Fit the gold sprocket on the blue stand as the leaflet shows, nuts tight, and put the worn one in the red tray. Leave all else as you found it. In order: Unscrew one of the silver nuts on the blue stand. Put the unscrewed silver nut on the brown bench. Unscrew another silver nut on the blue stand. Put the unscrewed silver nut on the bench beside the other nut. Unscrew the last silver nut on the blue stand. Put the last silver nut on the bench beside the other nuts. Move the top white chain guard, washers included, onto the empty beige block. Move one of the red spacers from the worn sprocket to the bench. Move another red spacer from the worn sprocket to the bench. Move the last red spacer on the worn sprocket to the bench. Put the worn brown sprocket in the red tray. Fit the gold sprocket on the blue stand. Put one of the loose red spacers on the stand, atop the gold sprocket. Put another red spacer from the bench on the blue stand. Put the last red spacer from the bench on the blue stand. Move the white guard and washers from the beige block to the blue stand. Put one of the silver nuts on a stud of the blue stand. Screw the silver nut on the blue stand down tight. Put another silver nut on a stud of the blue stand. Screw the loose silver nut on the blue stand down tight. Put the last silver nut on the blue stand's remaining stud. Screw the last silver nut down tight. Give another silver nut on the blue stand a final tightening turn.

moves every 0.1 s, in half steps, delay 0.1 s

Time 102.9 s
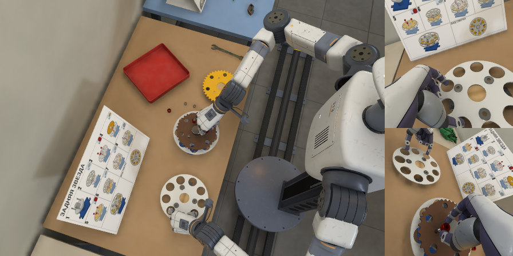C570 R527800356500600501418500442005t515532624i516561625m507544566r490541560l479541554e591743440 L503821278505594533599500486049t515497625i515410626m506457574r490460566l478461560e588759206

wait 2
R494484510500504500500
R484470523500508500500
R463474548500522500500e505478515
R447492571498534499500e508482514
R434500588498540499500e510492511
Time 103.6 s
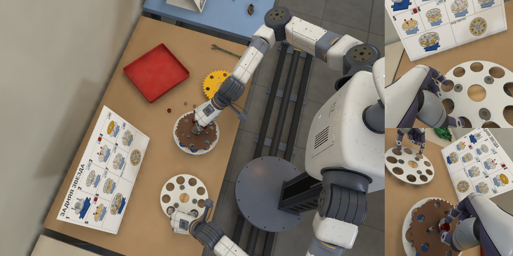C570 R522796363500600501413500451005t515532624i516561625m507544566r490542559l479541554e592739443 L503821278505594533599500486049t515497625i515410626m506457574r490460566l478461560e588759206

R431500589500542500500e506498506
R430500591500544500500e500500500
R431502589500544500500e497498498
R435516587502542501500e493502493
R439532580502538501500
